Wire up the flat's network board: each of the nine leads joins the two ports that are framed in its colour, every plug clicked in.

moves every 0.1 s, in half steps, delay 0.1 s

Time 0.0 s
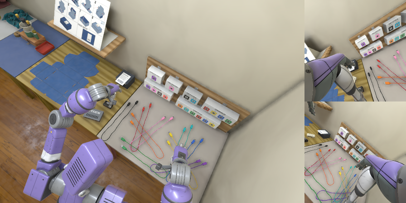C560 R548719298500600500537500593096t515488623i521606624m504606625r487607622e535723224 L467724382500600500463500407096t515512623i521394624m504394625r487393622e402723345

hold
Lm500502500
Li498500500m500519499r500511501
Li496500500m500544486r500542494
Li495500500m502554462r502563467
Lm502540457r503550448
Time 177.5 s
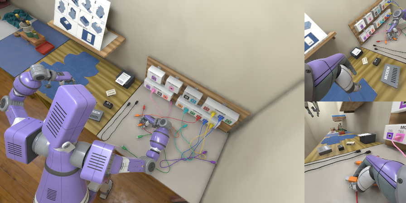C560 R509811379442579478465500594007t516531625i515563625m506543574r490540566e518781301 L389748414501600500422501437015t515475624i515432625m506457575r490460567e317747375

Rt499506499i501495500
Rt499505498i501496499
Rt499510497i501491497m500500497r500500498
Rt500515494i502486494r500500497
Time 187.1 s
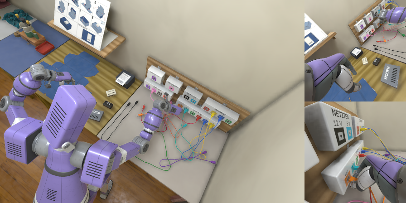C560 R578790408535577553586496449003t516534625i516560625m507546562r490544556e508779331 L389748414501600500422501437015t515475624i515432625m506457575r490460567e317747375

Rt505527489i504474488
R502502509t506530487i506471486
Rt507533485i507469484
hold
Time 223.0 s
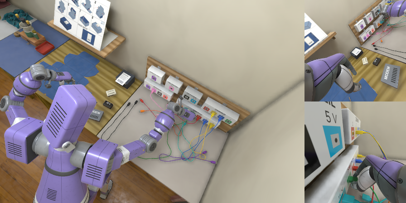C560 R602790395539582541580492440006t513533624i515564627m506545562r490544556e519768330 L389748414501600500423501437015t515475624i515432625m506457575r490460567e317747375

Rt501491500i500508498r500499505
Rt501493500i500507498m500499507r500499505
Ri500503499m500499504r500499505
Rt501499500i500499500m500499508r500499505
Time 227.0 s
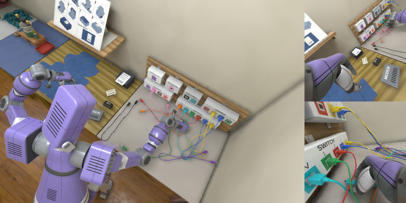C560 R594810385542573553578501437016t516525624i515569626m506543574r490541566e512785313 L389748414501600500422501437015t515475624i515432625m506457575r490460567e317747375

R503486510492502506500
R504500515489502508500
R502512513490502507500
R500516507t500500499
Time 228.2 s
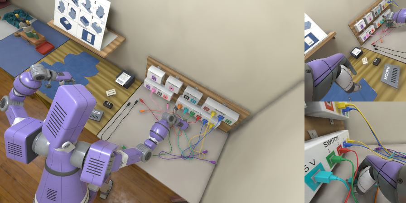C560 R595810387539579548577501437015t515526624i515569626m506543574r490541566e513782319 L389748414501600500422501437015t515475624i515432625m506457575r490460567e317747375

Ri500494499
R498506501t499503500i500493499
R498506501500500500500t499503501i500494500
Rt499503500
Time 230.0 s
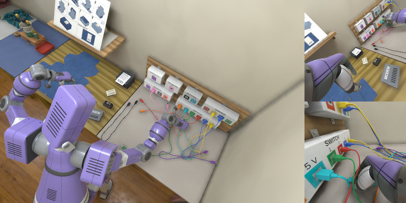C560 R594810388539579548578500437003t516533625i516558626m507544567r490542558e512782319 L389748414501600500422501437015t515475624i515432625m506457575r490460567e317747375

R500492483
R499476466
R500460453t501515496i503485495m500501499
R498454441t500510497i502489497e514504442
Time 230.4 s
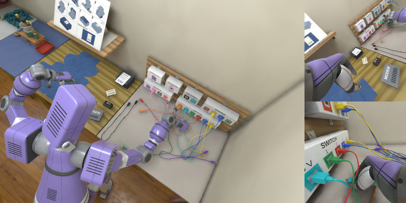C560 R594807383538579548578500437003t515533625i516558626m507544564r490543556e513783313 L389748415501600500422500437015t515475624i515432625m506457575r490460567e317747375

R499454438
R500470460t501512496i502487496
R499488486t501514496i502485495
Rt501511497i501489496
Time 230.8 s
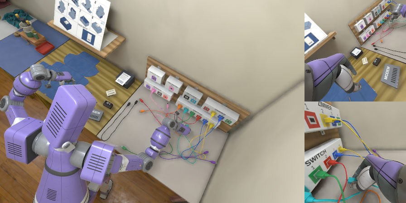C560 R594800373538579548578500437004t515533625i516559627m507545563r490543556e515784306 L389748414501600500422501437015t515475624i515432625m506457575r490460567e317747375

Rr500500501
Rm500500501
R500496500t501513497i502487496
R498478501499500498500t501516496i503484495
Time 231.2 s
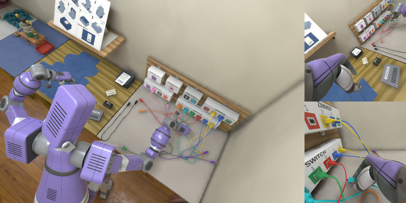C560 R594800373538579548578500437004t515533625i516559626m507545564r490543557e515784306 L389748414501600500422501437015t515475624i515432625m506457575r490460567e317747375

R495452506t501516495m500500499r500500499
R488422514498498497500i503483494
R484400522
R482394529498498497500e524464539
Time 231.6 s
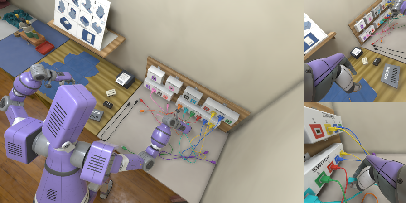C560 R592788375539579547578498438003t514534625i517559627m507545563r490543556e518780309 L389748414501600500422500437015t515475624i515432625m506457575r490460567e317747375

R481394534498500497500e524458545
R483400540498500497500t503519494i503481493e520454553
R488404547499500496500t503521492i503478491
R496420551t503516495i501483494
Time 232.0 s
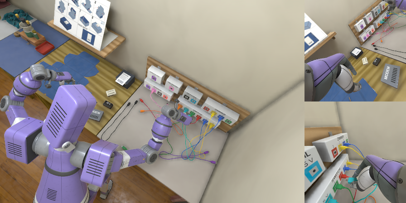C560 R589766383541578546578496438003t514533625i519558627m507545563r490543556e522771321 L389748414501600500422500437015t515475624i515432625m506457575r490460567e317747375

R501438552499498498500
R509464548499498498500
R513486538t504516495i502482493
R510496523t503515495i502483494
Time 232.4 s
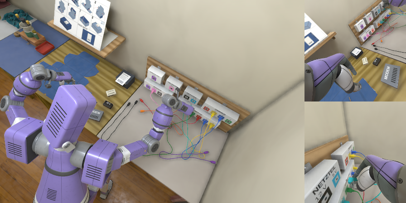C560 R589755393542578546578494438003t514534625i516559627m507545563r490543556e522762331 L389748414501600500422500437015t515475624i515432625m506457575r490460567e317747375

hold
hold
hold
hold
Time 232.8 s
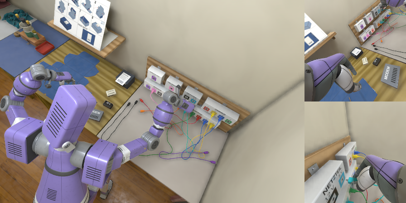C560 R590755395542578546578494438003t514533625i516559627m507545563r490543556e522762332 L389748414501600500422501437015t515475624i515432625m506457575r490460567e317747375

hold
R502500503
R506498508497500502500
R507496512495500504500
R506496511497500502500
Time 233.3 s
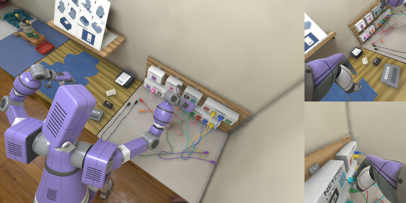C560 R591755395541579545579494438003t514533625i516559627m507545563r490543556e522761333 L389748414501600500422500437015t515475624i515432625m506457575r490460567e317747375

R503498508498500501500
hold
hold
hold
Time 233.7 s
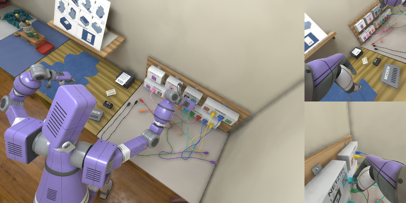C560 R592755397541580544579494438003t514533625i516559627m507545563r490543556e521758335 L389748414501600500422501437015t515475624i515432625m506457575r490460567e317747375

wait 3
R500500500500500503500
R501500502
R502500503
R502500506
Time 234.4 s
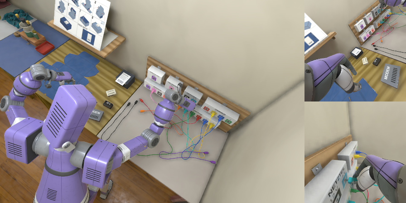C560 R592755397540581544579495438003t515533625i516559627m507545563r490543556e521758335 L389748414501600500422501437015t515475624i515432625m506457575r490460567e317747375

R503498508
R505498506
R504500505
Rt503517495i503482494
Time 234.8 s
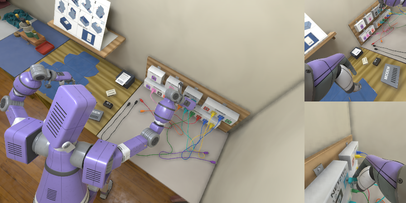C560 R593754398540581544579495438003t514533625i516559627m507545563r490543556e521757336 L389748414501600500422501437015t515475624i515432625m506457575r490460567e317747375

Rt504520493i504479492
Rt504522492i504477490
Rt505524491i504474489
Rt505526490i502471487
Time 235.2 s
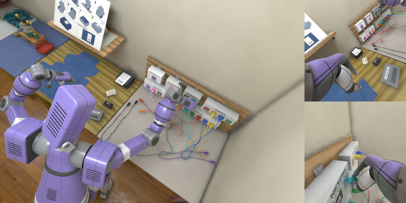C560 R593754398540581544578495438002t514535624i520559627m507545563r490543556e521757336 L389748414501600500422501437015t515475624i515432625m506457575r490460567e317747375

Rt506528488i502469484
Ri505469485
hold
Rt507529488i506470486
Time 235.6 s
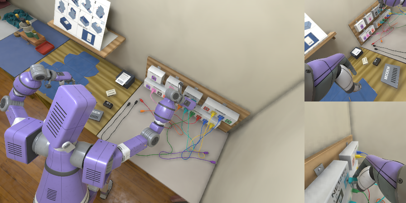C560 R593754398540581544579495438002t514534624i516559626m507545563r490543556e521757336 L389748414501600500422501437015t515475624i515432625m506457575r490460567e317747375

hold
Rt507532486i507467483
R501500504t507534484i507465481
R500502510t507535484i507464481
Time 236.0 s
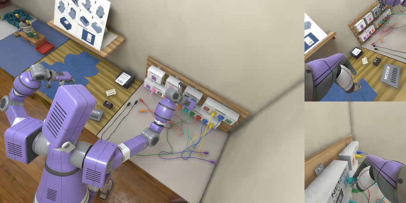C560 R593754398540581544579495438002t514534625i516558626m507545563r490543556e521757336 L389748414501600500422501437015t515475624i515432625m506457575r490460567e317747375

R501500514
R502502516i507464481
R504500515
R505502516
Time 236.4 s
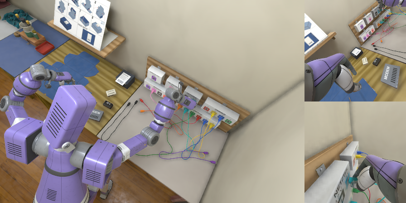C560 R593754399540581543578495438002t513535624i515559627m507545563r490543556e521755338 L389748414501600500422501437015t515475624i515432625m506457575r490460567e317747375

hold
hold
R501502514502498499500
hold
Rt511533484
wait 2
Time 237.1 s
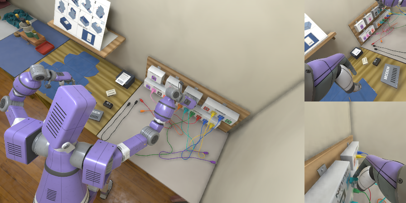C560 R593754400540581543578495438001t512536624i515559627m507545563r490543556e521755339 L389748414501600500422501437015t515475624i515432625m506457575r490460567e317747375

R500504510
R499506508
hold
hold
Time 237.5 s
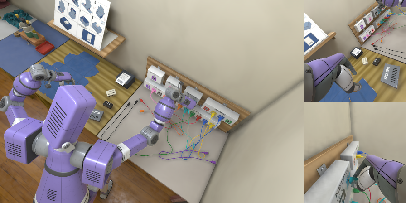C560 R593754400540581543578494438001t513536624i515560627m507545563r490543556e521756338 L389748414501600500422501437015t515475624i515432625m506457575r490460567e317747375

R502504509
hold
hold
R503504510
R502504513
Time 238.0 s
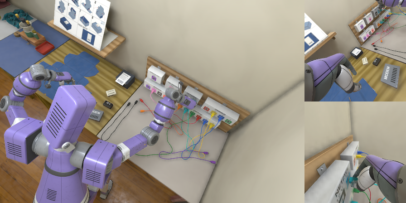C560 R593755400540580544578495438001t513536624i515560627m507545563r490543556e521756338 L389748414501600500422501437015t515475624i515432625m506457575r490460567e317747375

R504504515
hold
R502504513
hold
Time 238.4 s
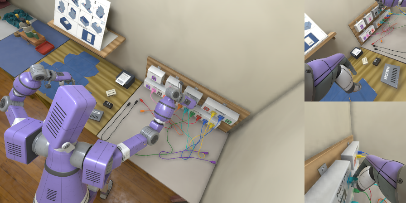C560 R593755400540581544578495438001t513536624i515560627m507545563r490543556e520755339 L389748414501600500422501437015t515475624i515432625m506457575r490460567e317747375

hold
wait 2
R502504513
R504504515
hold
